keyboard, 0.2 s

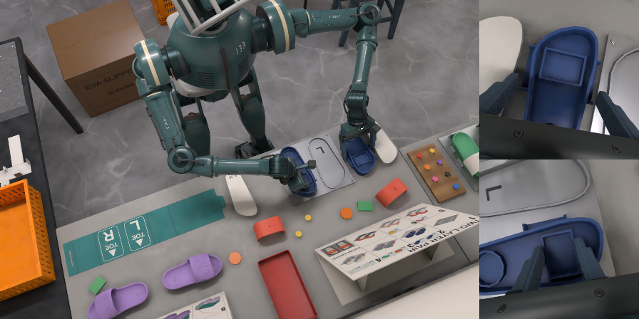R 169 1325 552, 45 88 17, 36 -1 -93, 42. L 382 1331 672, 17 89 -42, -93 1 -36, 106. Base. Camera 1364, -4 90 43, 100 4 0

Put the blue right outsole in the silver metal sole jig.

R> f1 x6 L> f5
